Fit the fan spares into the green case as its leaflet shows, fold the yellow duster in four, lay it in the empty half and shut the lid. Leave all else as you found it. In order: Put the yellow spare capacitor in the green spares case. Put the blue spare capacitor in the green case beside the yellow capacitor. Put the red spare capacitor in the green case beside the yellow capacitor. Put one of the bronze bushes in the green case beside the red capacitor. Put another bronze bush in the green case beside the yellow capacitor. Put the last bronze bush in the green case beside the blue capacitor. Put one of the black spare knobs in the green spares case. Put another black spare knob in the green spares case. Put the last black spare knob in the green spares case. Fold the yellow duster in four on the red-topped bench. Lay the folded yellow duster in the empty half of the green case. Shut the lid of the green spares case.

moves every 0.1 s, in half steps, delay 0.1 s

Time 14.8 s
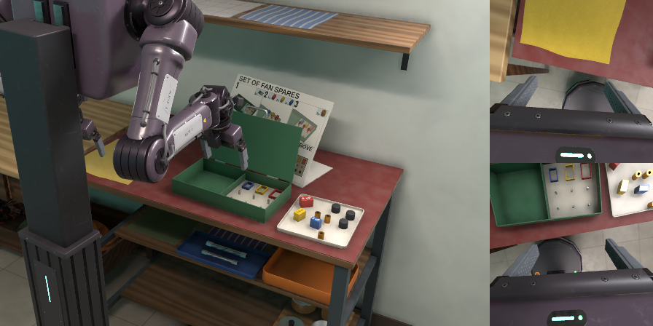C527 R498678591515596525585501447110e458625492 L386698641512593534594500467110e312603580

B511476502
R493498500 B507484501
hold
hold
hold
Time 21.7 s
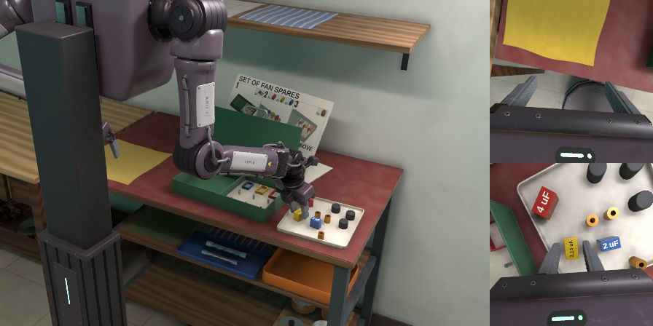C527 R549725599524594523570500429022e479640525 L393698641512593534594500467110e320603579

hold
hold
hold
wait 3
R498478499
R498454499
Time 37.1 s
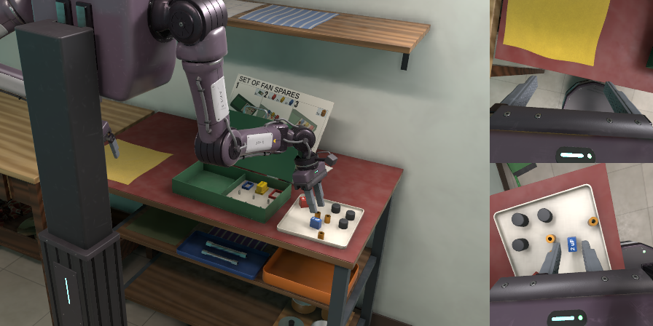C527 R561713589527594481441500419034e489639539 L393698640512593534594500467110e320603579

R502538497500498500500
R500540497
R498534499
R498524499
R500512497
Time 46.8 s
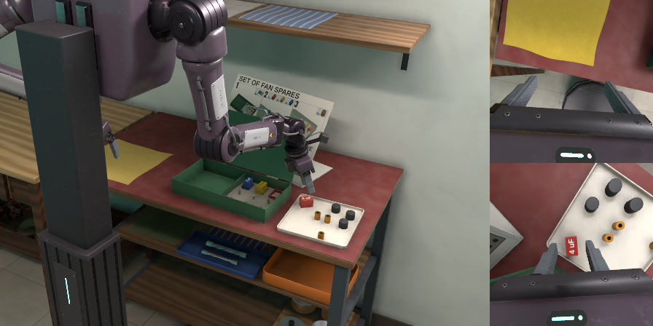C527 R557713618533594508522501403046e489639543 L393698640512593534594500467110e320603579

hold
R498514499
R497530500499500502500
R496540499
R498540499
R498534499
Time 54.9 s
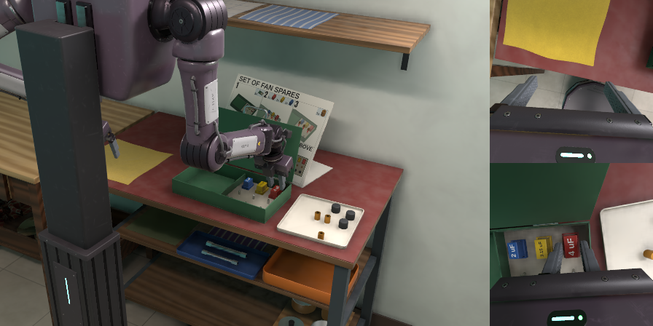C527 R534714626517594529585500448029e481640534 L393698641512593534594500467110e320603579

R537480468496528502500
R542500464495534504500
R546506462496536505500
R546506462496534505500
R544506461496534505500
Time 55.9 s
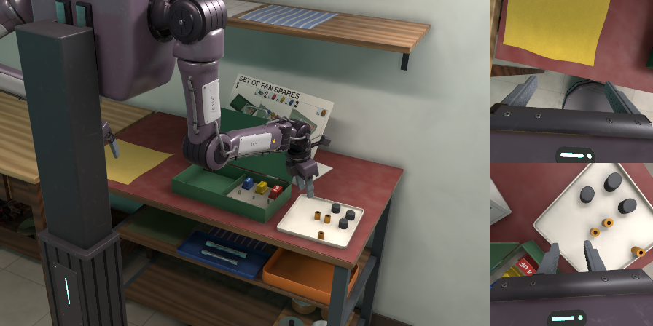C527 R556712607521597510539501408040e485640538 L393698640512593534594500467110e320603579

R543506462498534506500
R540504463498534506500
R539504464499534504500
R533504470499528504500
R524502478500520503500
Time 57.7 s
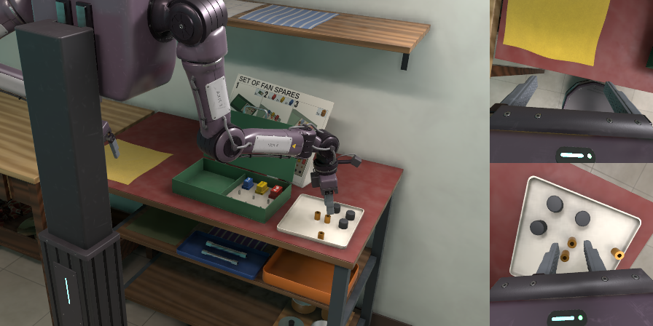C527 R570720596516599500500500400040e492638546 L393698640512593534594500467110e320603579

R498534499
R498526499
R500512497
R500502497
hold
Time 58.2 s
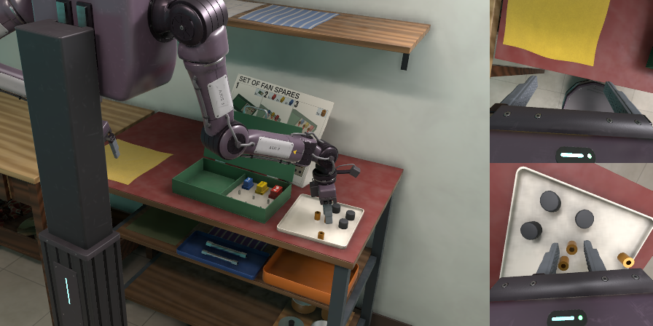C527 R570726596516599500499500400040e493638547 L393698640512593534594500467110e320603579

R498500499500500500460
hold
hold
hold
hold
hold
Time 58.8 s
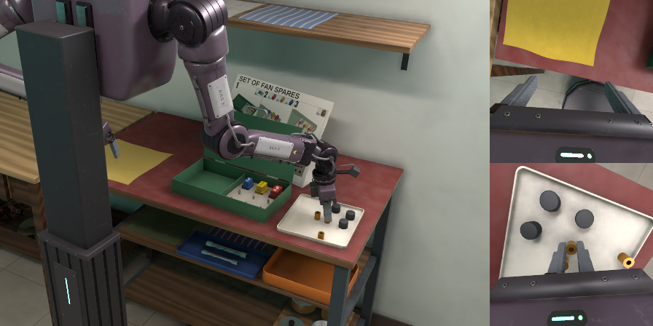C527 R570726596516599500499500400017e493638548 L393698641512593534594500467110e320603579

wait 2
R500472497
R498446499501498498500
R492424501500494500500
R482420504500488500500
R466444512500478500500
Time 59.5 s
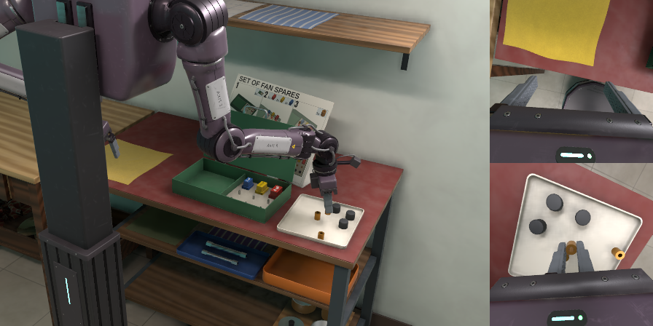C527 R569713596517599501503500400017e489639542 L393698640512593534594500467110e320603579

R453478519500468500500
R448496523500462500500
R446498525500462500500
R445498523500464500500
R446498522500464500500
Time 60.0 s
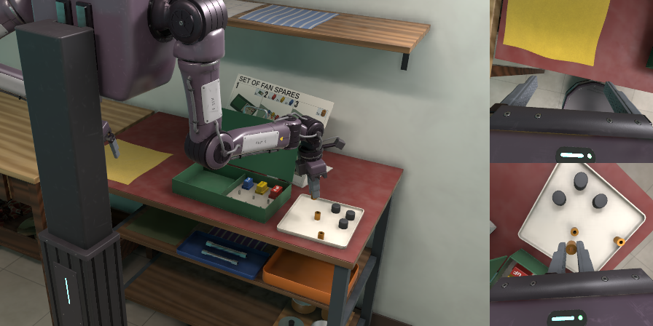C527 R556708602516598506534500406017e482640537 L393698641512593534594500467110e320603579

R446496522500464500500
R446496522500464500500
R446498522502464501500
R448498523502464501500
R446496522500464500500
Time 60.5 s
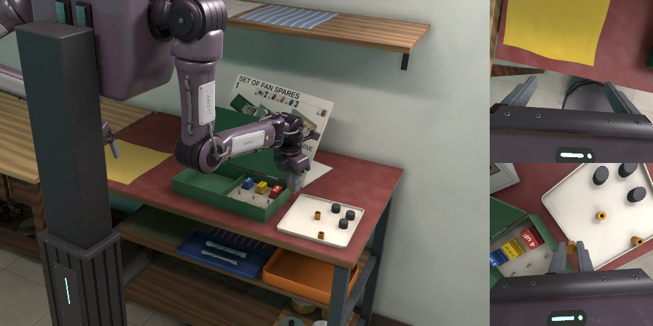C527 R541708609513598511564500423017e478640533 L393698640512593534594500467110e320603579

R447496520500464500500
R450498520500464500500
R453500519502468501500
R468512513502478501500
R482524507500488500500
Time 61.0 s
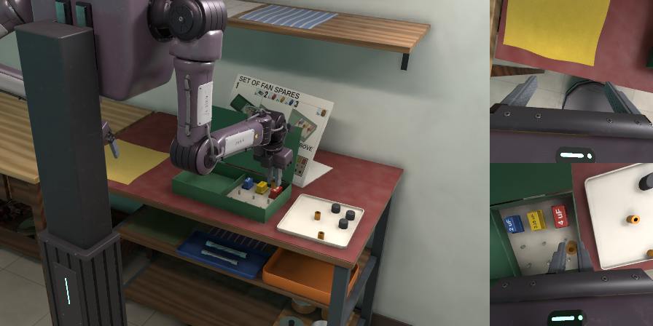C527 R528708615509598515585500447017e476640530 L393698641512593534594500467110e320603579

R494518501
R500506497
hold
hold
R498516499
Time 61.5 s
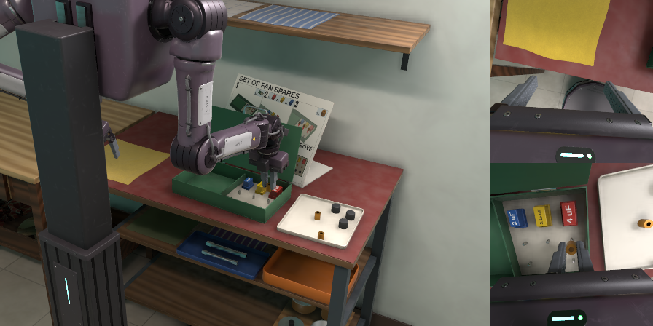C527 R526711615509598515586500450017e477640530 L393698641512593534594500467110e320603579

R498532499
R501534498
R501528498
R500516497
hold
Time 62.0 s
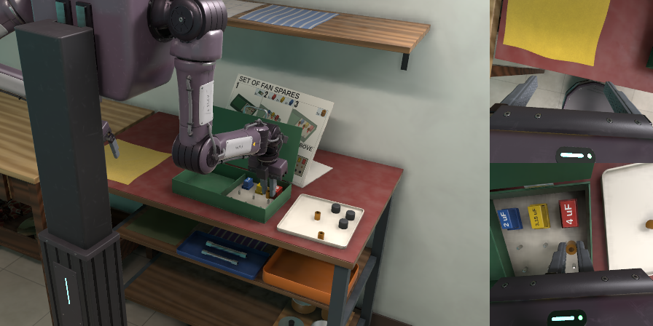C527 R526718616509599515586500450017e478640532 L393698641512593534594500467110e320603579

hold
hold
hold
R501500498
R502504497
R501512496
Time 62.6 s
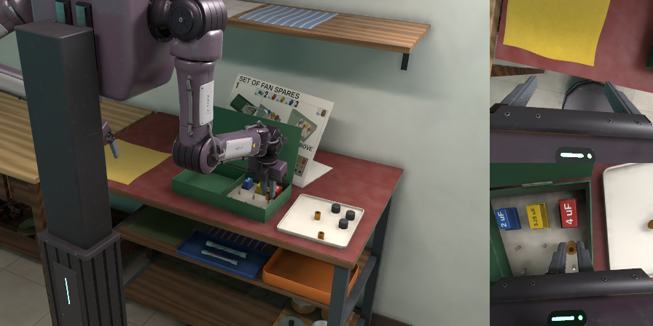C527 R526719615509598515586500450017e478640532 L393698641512593534594500467110e320603579

R500520497
R500518497
R500512497
R501506498
hold
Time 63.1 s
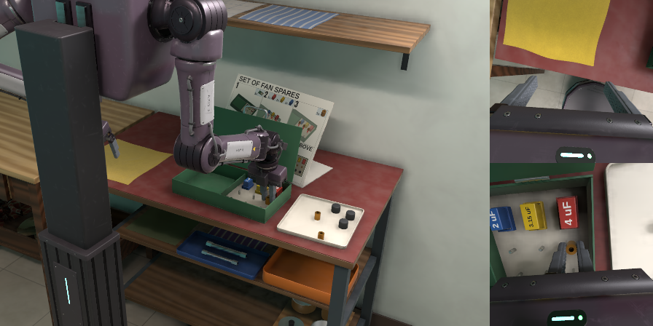C527 R526723615509598515586500450017e478640533 L393698641512593534594500467110e320603579

hold
R500502497
R501500498
hold
hold
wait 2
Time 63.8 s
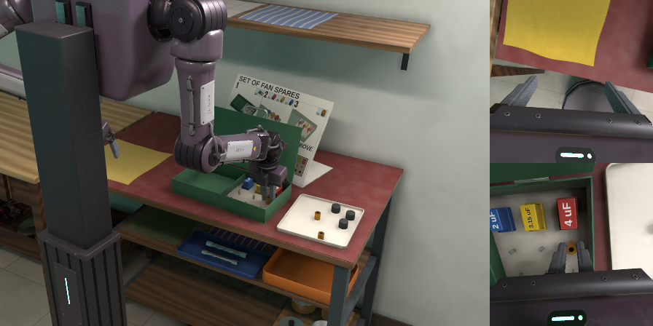C527 R526723616509598515586500450017e479640533 L393698641512593534594500467110e320603579

hold
hold
hold
R500498497500500500510
R500498497500500500506
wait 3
R501488498
R500468497500500500517
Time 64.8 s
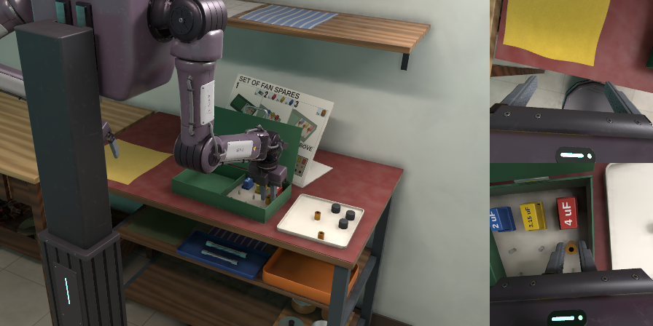C527 R526722615509598515586500450023e478640533 L393698641512593534594500467110e320603579

R508448493
R521434488500504500500
R546450479500510500500
R574486468502514501500
R590508463502518501500
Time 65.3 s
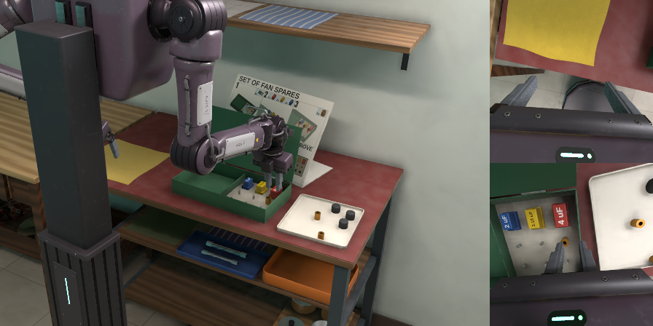C527 R534710612510598515584500446038e477640532 L393698640512593534594500467110e320603579

R593512460500520500500
R590510460500518500500
R586510462500516500500
R568508469500514500500
R551504476498512499500
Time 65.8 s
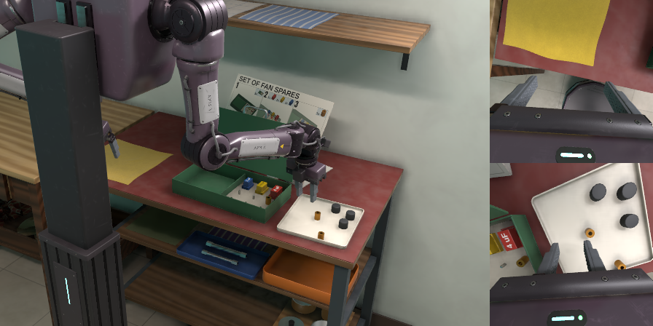C527 R558713602511599513574501432040e485640539 L393698641512593534594500467110e320603579

R528502486
R510500493
hold
hold
R498502499
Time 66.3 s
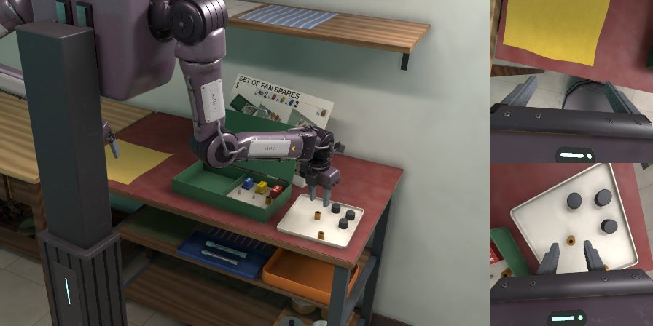C527 R563714600512599512571500430040e487640539 L393698640512593534594500467110e320603579

R499514502
R499528502500502500500
R500538500
R500540500
R497534500
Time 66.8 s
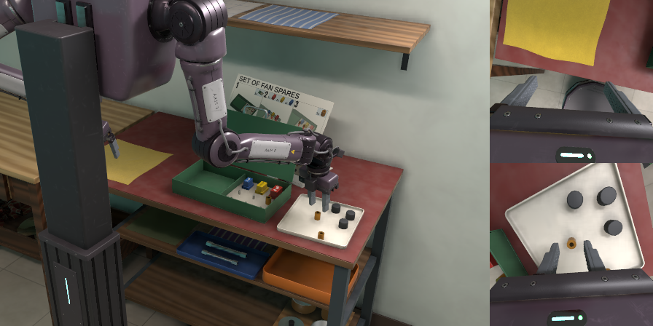C527 R563721600512599512570500429040e489639541 L393698641512593534594500467110e320603579

R498526499
hold
R498502499
R498500499
R500500497500500500460
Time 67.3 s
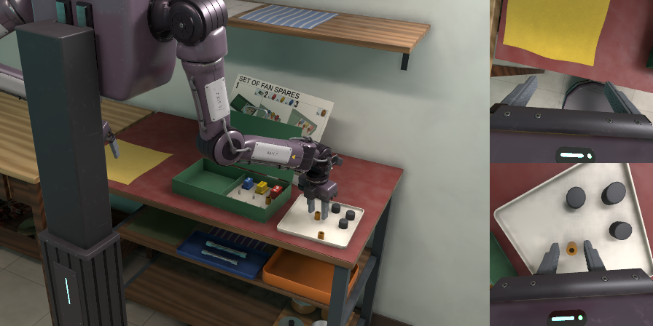C527 R563726601512599512571500429040e490639541 L393698640512593534594500467110e320603579

hold
hold
R498498499
hold
hold
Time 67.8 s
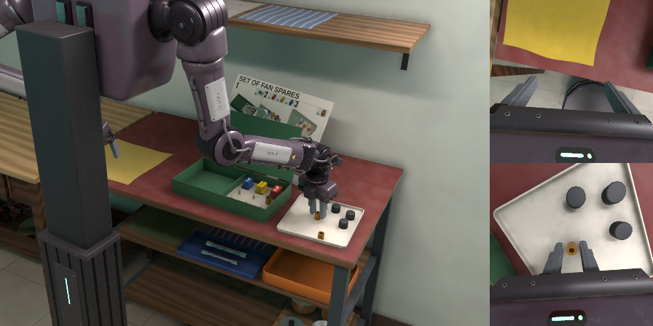C527 R563726600512599512571500429017e490639541 L393698640512593534594500467110e320603579

hold
hold
R500474497
R498448499
R488426503501498498500
R470420510500496500500
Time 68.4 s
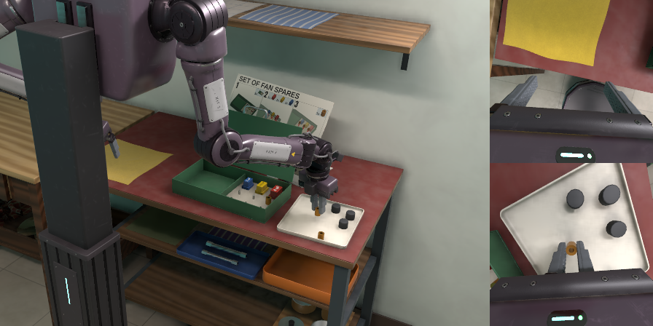C527 R563718600512599512571500429017e487640539 L393698641512593534594500467110e320603579

R441442525500490500500
R413476539500486500500
R399494544500484500500
R400496543502484501500
R400496543500484503500
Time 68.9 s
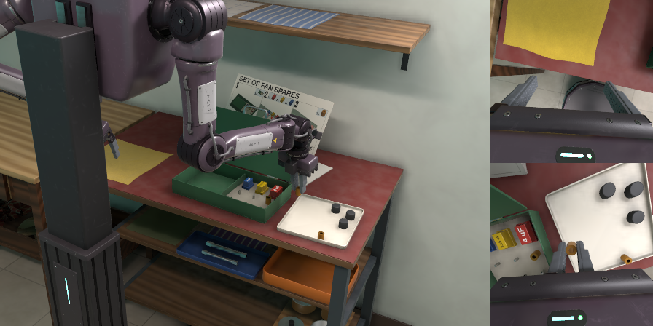C527 R543708610511598513578500437017e478640533 L393698641512593534594500467110e320603579

R399496544499484502500
R403496542500484500500
R412500537502486501500
R439512524502490501500
R469524512
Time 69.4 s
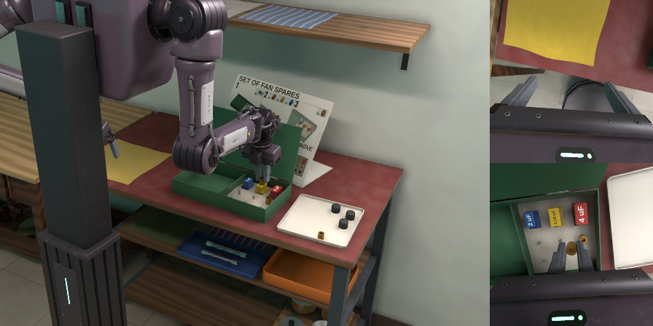C527 R517708621509598515586500449017e478640530 L393698641512593534594500467110e320603579

R490518503
hold
hold
R500498497500498500500
hold
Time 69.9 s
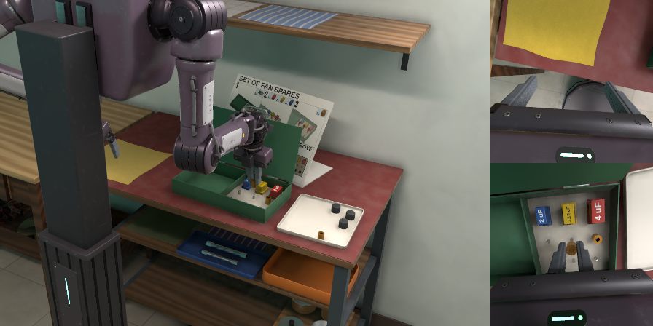C527 R515711622508598515586500450017e478640531 L393698641512593534594500467110e320603579

R501502498
R501516498
R500528500
R500532500
R501528498
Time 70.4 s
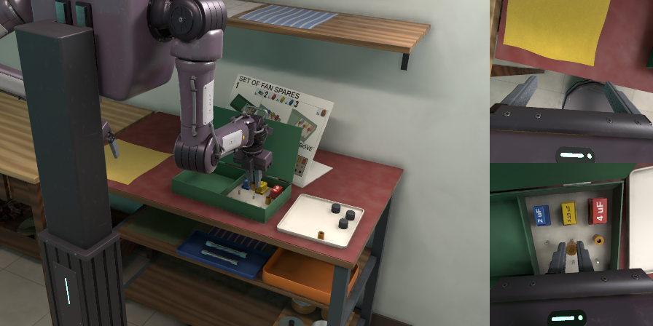C527 R515715622508599515587500450017e478640532 L393698641512593534594500467110e320603579

R501514498
hold
hold
R500500497
hold
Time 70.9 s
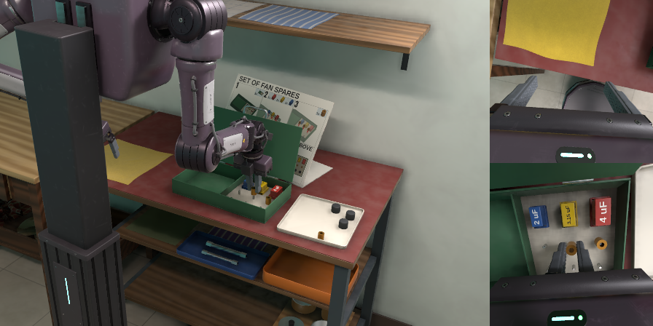C527 R515718622508599515587500450017e479640533 L393698641512593534594500467110e320603579

R500500497
R498504496
R498512496
R500520497
R500520497
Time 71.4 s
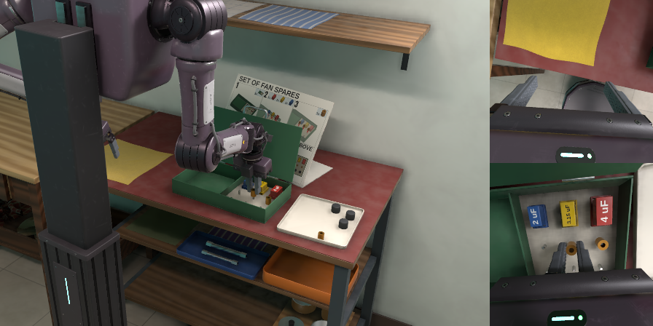C527 R515721622509598515587500450017e479640533 L393698641512593534594500467110e320603579

R500514497
R500506497
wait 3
R501500498
hold
hold
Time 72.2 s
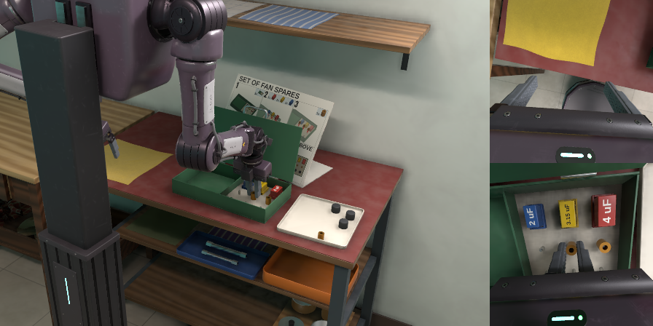C527 R515723622508599515587500450017e479640534 L393698641512593534594500467110e320603579

hold
hold
hold
hold
hold
R501500498500500500510
R501500498500500500506
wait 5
R500498497
R500492497
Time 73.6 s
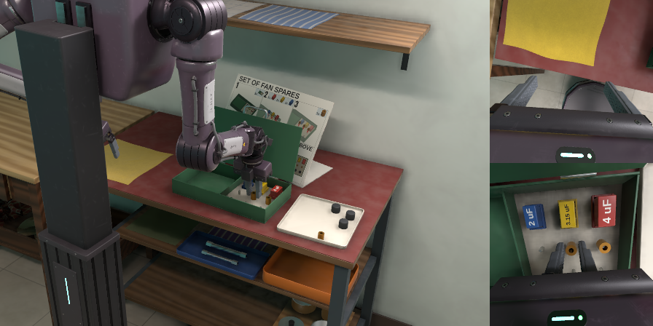C527 R515723622508599515587500450023e479640534 L393698641512593534594500467110e320603579

R498474496
R502454494500502500517
R514442481500508500500
R532442464500516500500
R555468444500524500500
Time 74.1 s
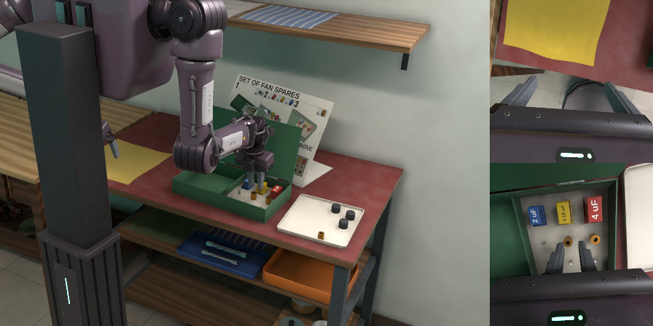C527 R518711618509599514584500445023e477640529 L393698641512593534594500467110e320603579

R571496429500532500500
R575508421500536500500
R575508421500536500500
R576508422500536500500
R576508422500536500500
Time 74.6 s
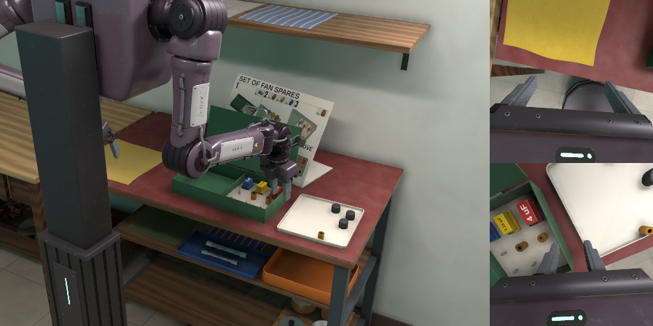C527 R538711598513599511562501421040e472639526 L393698640512593534594500467110e320603579

R576508422500536500500
R573508423500534500500
R572506424500534500500
R566506429498532499500
R548504446498524499500
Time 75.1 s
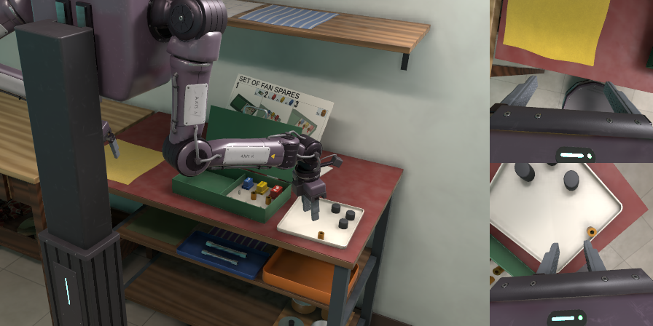C527 R558714578515599506533501406040e473640530 L393698641512593534594500467110e320603579

R532502464500514500500
R516500482501508498500
hold
hold
hold
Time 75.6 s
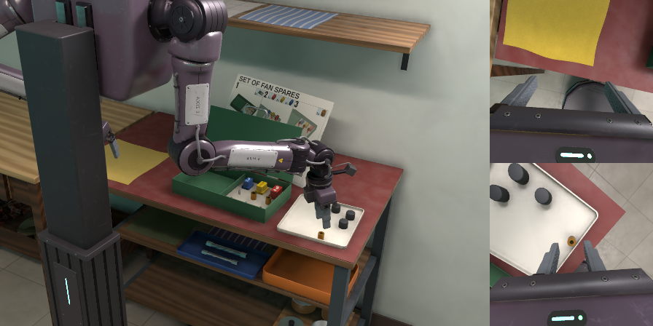C527 R563714573516599505526501403040e475640531 L393698640512593534594500467110e320603579

R501514498497498500500
R501528498
R500538500
R497540500
R498534499
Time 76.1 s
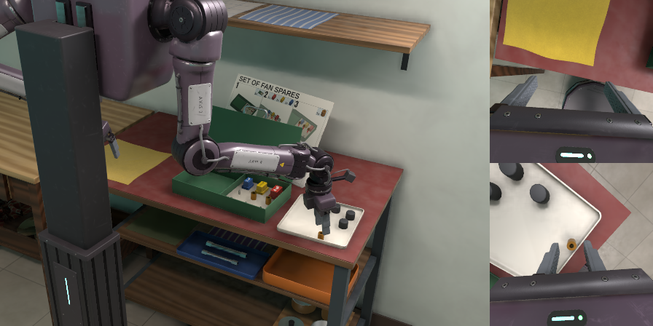C527 R563722573516599504527500404040e477640532 L393698641512593534594500467110e320603579

R498524499
R500512497
R500504497
hold
R498498499500500500460
hold
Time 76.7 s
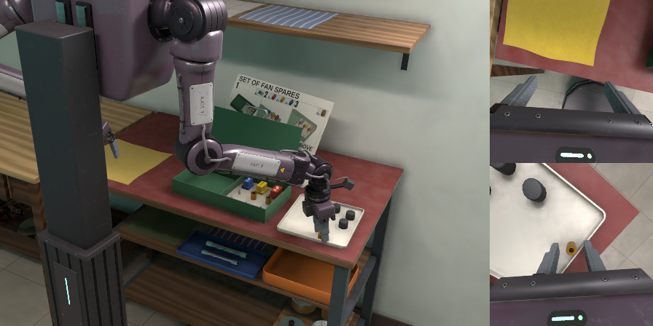C527 R563726573516599504527500404040e478640532 L393698640512593534594500467110e320603579

hold
hold
hold
hold
hold
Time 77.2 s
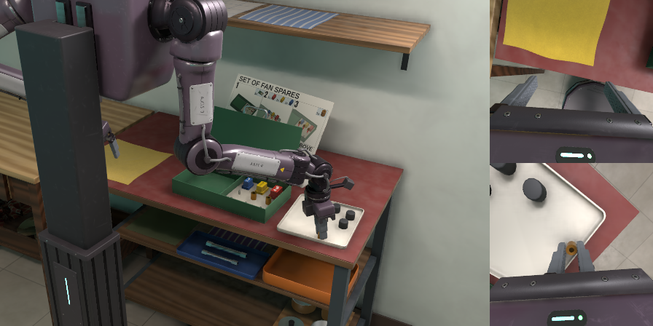C527 R563725573516599504527500404017e478640532 L393698640512593534594500467110e320603579

hold
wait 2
R500478497
R498454499
R493430502500498500500
R483422512500494500500
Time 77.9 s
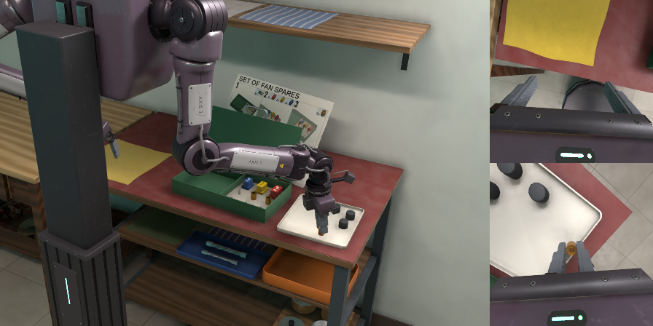C527 R562716574516599504527500404017e475640531 L393698640512593534594500467110e320603579

R459444534500486500500
R438474559500476500500
R428490569500472500500
R427494567500472500500
R424496568502472501500
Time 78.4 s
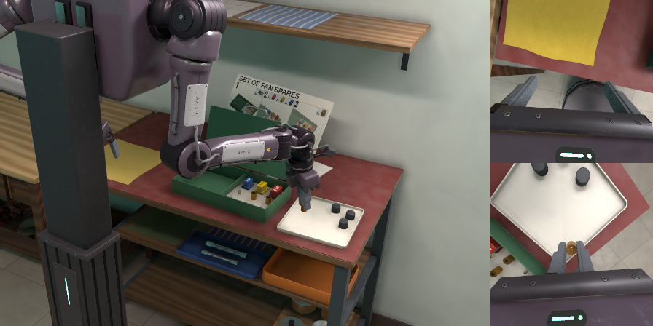C527 R546708589516599507547499412017e472639525 L393698641512593534594500467110e320603579

R424498568502472501500
R427496567502472501500
R427496567502472501500
R425496569502470501500
R425496569500470500500
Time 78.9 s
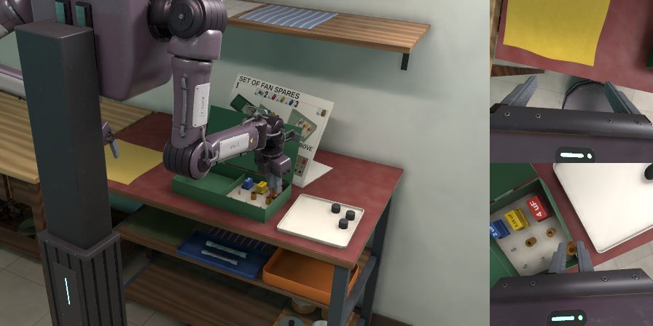C527 R526708608512599511569500428017e475639524 L393698641512593534594500467110e320603579

R425496566500472500500
R426498565502472501500
R429498564502474501500
R437500557502476501500
R458512536502484501500
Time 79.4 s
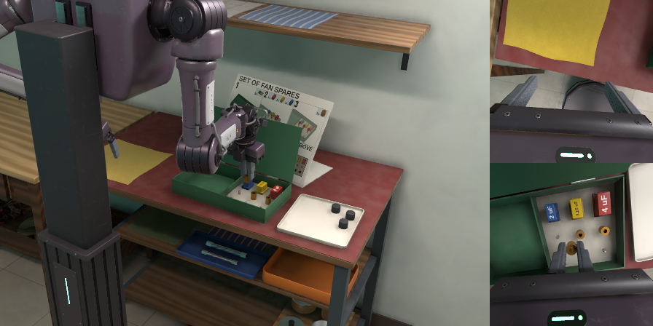C527 R506708626509599514585500447017e480640531 L393698641512593534594500467110e320603579

R480522517502492501500
R492518504
hold
hold
hold
hold
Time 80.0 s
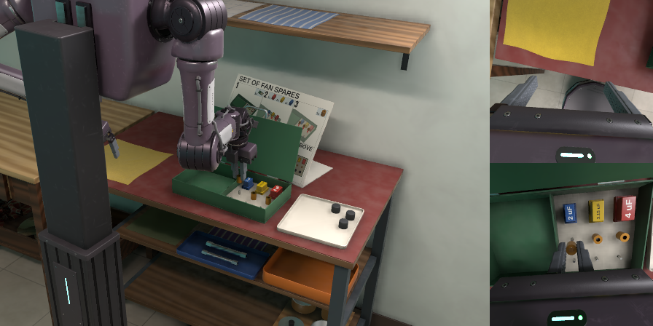C527 R504711629508599515587500450017e479640534 L393698640512593534594500467110e320603579

R504516498
R504530498
R503532500
R501528498
R500516497
